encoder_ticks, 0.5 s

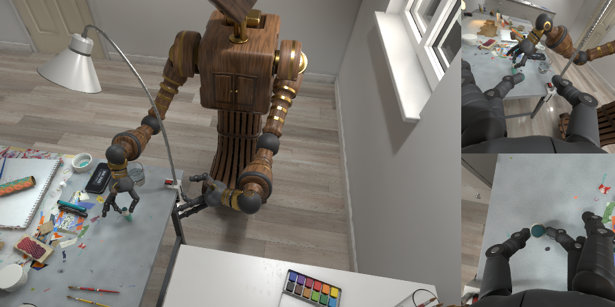R joints 27 23 93 -150 90 -102, 674 -352 83, 49 13 -86, 26 -97 1, 22, tips 0 -21 145, 23 77 145, 0 19 147, -23 77 145. L joints 55 -10 53 -107 104 -154, 648 -80 268, -26 -93 -25, -96 23 16, 46, tips 0 33 145, 23 -102 129, 0 -31 147, -23 -103 129. Torso joints 658. Camera 1242 157 1179, -64 -10 -76, -16 99 1
2354,2309,3105,344,3067,886,22,0,-21,145,23,77,145,0,19,147,-23,77,145,2675,1937,2657,836,3226,297,46,0,33,145,23,-102,129,0,-31,147,-23,-103,129,658

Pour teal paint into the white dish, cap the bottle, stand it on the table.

2340,2307,3093,341,3043,878,6,0,-12,142,23,78,145,0,5,142,-23,78,145,2675,1937,2656,836,3225,297,47,0,34,145,23,-102,130,0,-32,147,-23,-103,129,658
